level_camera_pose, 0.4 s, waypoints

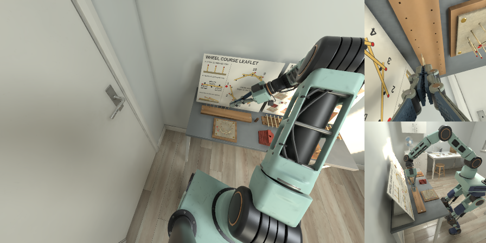R 309 562 487, -63 76 13, -24 -3 -97, 1. Camera 650, 0 84 54, 100 0 0
R577640372437576513476497403001

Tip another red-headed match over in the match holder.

R557634372477597494465486407000
